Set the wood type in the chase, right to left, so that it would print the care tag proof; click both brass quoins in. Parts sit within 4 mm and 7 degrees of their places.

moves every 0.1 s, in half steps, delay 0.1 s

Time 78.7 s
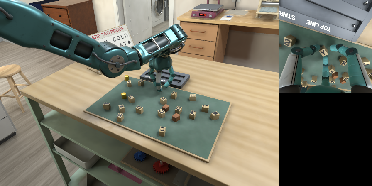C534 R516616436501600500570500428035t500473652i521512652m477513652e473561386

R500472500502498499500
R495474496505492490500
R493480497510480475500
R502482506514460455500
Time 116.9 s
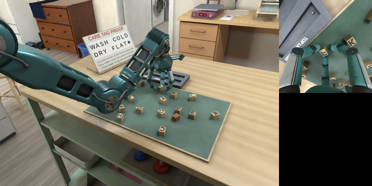C534 R516617435501600500474500403035t500475653i522513653m477513652e466592384

Rt500505498i494496497m507496497
Rt500501500i496498500m501500500
Rt500499501i498499501m498501501
Ri498499501
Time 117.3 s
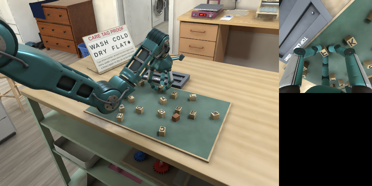C534 R517617435501600500474500403026t500478652i516509652m480511652e465592384

Rt500502499i499499499m503498499
R500498500t500506498i495497498m507496498
R500490500i496498498
R500480500
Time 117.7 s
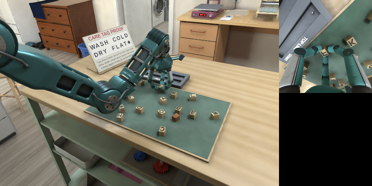C534 R516616435501600500474500403022t500479652i513508651m481511652e466592384

R500470500m505497498
R499464503
R505470516499496503500
R513480535498490504500
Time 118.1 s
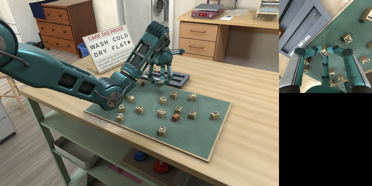C534 R517610435501600500474500403021t500479652i512507650m481511652e467590385

R525488569499484503500
R537492598501482502500
R533496603500482500500
R524502596500482500500
